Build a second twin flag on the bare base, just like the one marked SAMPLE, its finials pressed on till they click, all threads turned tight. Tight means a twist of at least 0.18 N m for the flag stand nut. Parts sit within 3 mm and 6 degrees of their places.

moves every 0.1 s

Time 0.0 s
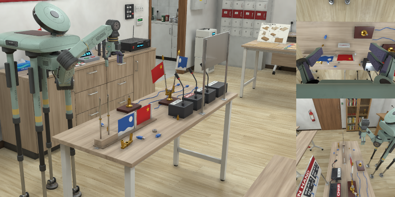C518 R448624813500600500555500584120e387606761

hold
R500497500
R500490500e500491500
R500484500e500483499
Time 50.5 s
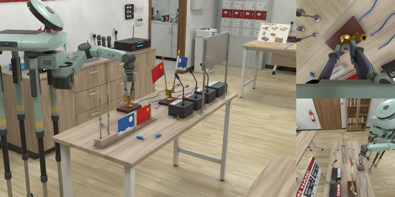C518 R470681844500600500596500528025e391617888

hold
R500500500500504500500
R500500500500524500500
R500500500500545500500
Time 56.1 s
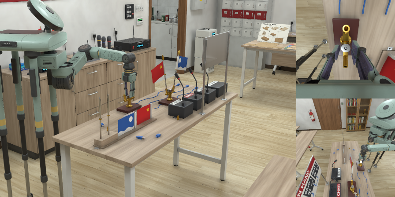C518 R470681844500600500590500456034e392620889

R500500500500441500500e499497499
R500500500500441500500e500500500
R500500500500455500500
R500500500500477500500
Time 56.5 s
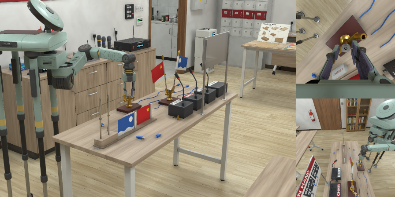C518 R470681844500600500596500527034e392620889

hold
R500500500
hold
R500500500500500500482
R500500500
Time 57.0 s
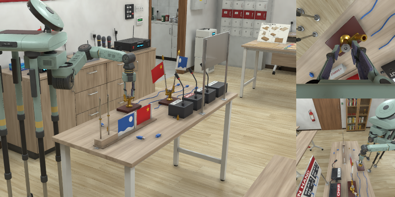C518 R470681844500600500596500528033e391619889

hold
hold
hold
hold
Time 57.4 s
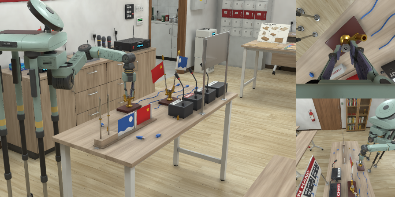C518 R470681844500600500596500528025e391619889

hold
hold
R500500500500513500500
R500500500500536500500
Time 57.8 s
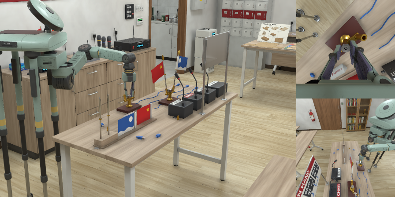C518 R470681844500600500598500522025e392620889

R500500500500553500500e504519505
R500500500500557500500
R500500500500558500500
R500500500500559500500
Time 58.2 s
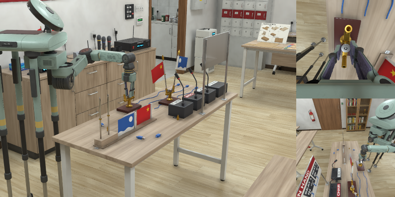C518 R470681844500600500583500444025e393627891

R501500500500559500500
R501500499500558500500
R500500499500557500500e505518502
R500500499500559500500e503510501
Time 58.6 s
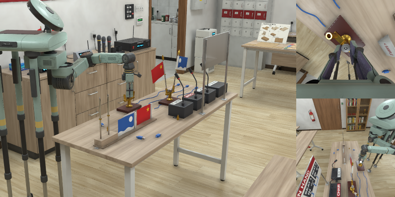C518 R470681844500600500511500401025e394634892

R500500499500559500500e501497499
R500500499500558500500
R500500499500559500500
R500500499501559500500e500496499
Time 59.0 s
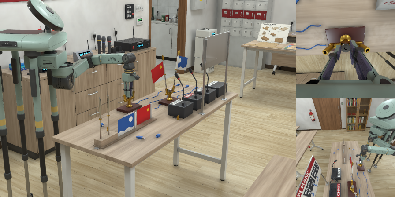C518 R470681844500600500432500427025e395636892

R500500499501559500500
R500500499500559500500
R500500499500558500500e499497500
R500500499500559500500e498491499
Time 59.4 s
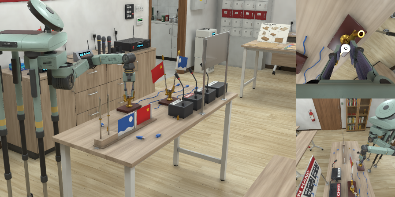C518 R470681844500600500400500504025e395635892

R500500499500559500500
R499500499500559500500e501503500
R499500499500558500500e498496500
R499500499500558500500
